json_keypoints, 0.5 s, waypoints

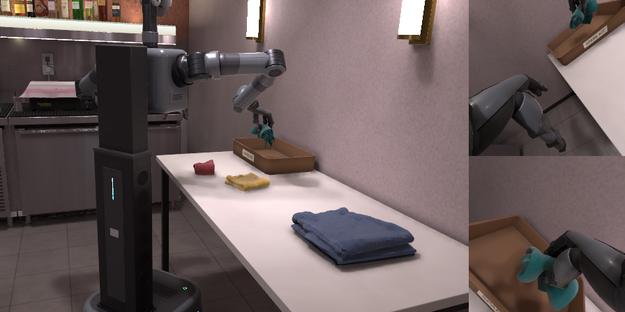R 591 -253 973, 12 -6 -99, 90 -42 14, 17, tips 11 31 123, 25 62 124, 6 67 124, -14 63 121. L 495 221 988, 0 1 -100, -82 57 1, 96, tips 17 13 122, 29 -106 123, 6 -107 125, -18 -107 121. Base. Camera -1280 -1192 1367, 84 49 -25, 51 -86 4
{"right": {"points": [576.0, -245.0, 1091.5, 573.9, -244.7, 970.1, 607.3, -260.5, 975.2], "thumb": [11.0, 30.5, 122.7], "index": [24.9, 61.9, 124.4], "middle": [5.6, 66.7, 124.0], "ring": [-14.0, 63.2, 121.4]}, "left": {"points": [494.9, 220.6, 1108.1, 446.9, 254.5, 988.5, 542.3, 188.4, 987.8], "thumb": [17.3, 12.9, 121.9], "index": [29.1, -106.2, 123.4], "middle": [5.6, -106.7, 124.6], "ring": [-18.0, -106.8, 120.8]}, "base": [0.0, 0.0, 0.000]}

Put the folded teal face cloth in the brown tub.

{"right": {"points": [576.2, -243.5, 1092.0, 580.8, -246.5, 971.6, 600.9, -256.0, 974.7], "thumb": [18.4, 49.7, 116.9], "index": [23.8, 50.8, 121.4], "middle": [5.6, 60.7, 123.0], "ring": [-14.1, 60.0, 120.4]}, "left": {"points": [493.4, 221.7, 1108.1, 445.8, 255.9, 988.4, 541.1, 189.8, 987.9], "thumb": [17.3, 12.7, 122.4], "index": [29.5, -106.1, 123.5], "middle": [5.6, -106.4, 124.5], "ring": [-17.8, -106.1, 121.3]}, "base": [38.9, -2.1, -0.102]}
